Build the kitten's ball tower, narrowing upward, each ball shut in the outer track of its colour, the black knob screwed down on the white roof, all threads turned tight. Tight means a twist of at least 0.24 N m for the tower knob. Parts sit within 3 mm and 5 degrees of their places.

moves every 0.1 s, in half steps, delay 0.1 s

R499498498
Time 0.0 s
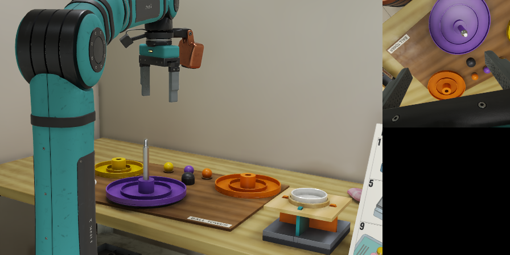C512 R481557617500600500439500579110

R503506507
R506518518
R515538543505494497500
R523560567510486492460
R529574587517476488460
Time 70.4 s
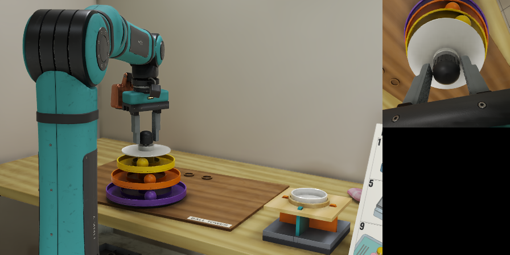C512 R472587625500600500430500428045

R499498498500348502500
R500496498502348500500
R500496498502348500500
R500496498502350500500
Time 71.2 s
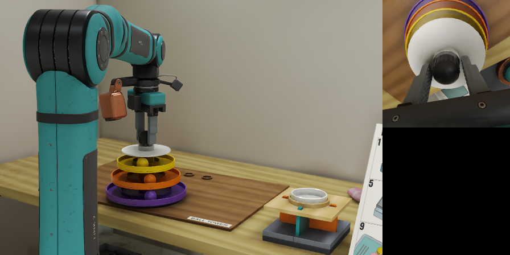C512 R472587625499600500575501433045

hold
hold
R500496498500492500487
hold
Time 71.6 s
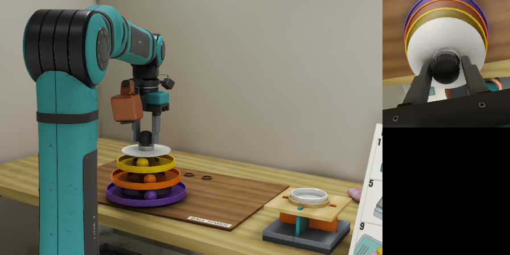C512 R472587625499600500590500456043

hold
hold
R500496498500508500500
R500496498500546498500
R500498498500590498500
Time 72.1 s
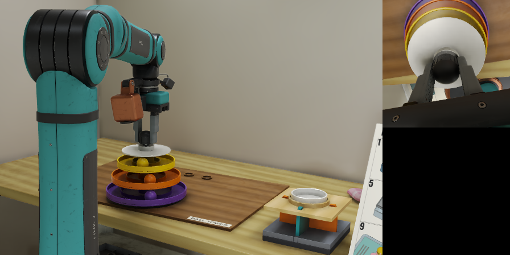C512 R472587625499600500588500452035

R500498498500626500500
R500498498500644500500
R500498498500650500500
R500498498498652500500
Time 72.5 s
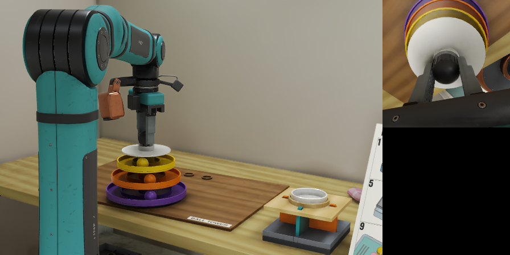C512 R472587625499600500536500407035

R500498498498654500500
R501498496498654500500
R501498496498654500500
R501498496498654500500
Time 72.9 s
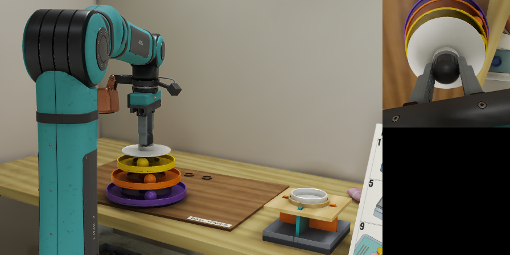C512 R472587625500600501456500410035

R499498496498654500500
R499498496498652500500
R499498496498652501500
R499498496498652501500
